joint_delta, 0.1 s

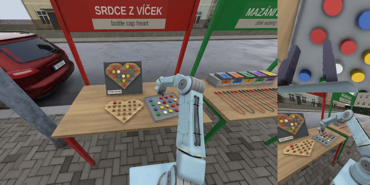R joints 23 52 28 77 -64 56 -126, 715 -133 63, 23 -25 -94, -71 -70 1, 41. Torso joints 507. Base. Camera 26 176 658, 78 -8 -62, -10 -100 0

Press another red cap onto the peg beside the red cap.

R504507497499498490501500
